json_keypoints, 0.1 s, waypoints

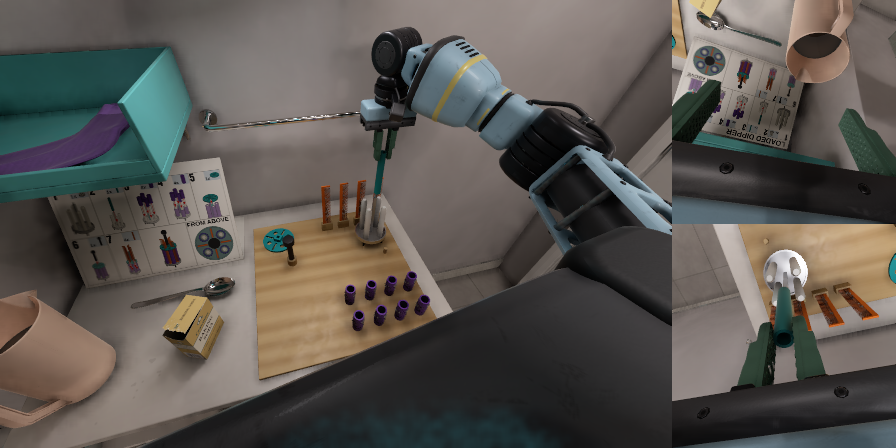R 570 -340 316, 0 0 -100, 15 99 0, 17. L 356 348 431, 42 0 -91, 0 100 0, 110. Base. Camera 90 -30 642, 65 -26 -71, -37 -93 0
{"right": {"points": [569.9, -339.5, 435.9, 566.9, -358.2, 316.0, 572.6, -321.4, 315.9]}, "left": {"points": [304.9, 348.3, 539.6, 355.5, 413.3, 430.8, 355.7, 283.3, 430.8]}, "base": [0.0, 0.0, 0.000]}

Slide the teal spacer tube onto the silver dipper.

{"right": {"points": [575.9, -337.4, 435.9, 574.2, -355.2, 316.0, 579.4, -321.4, 315.8]}, "left": {"points": [304.2, 347.8, 539.9, 354.9, 412.8, 431.1, 355.0, 282.8, 431.2]}, "base": [-0.1, -0.2, 0.000]}
